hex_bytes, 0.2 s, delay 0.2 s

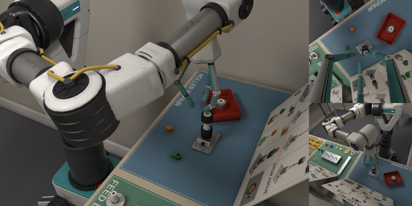R 89 535 658, 0 100 0, 100 0 -2, 31, tips 0 -22 199, 18 11 199, -19 11 200. Camera 1476, -4 62 78, 100 7 0

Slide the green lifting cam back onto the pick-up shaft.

78B7988327F98079C8D02800800800800800800800800800
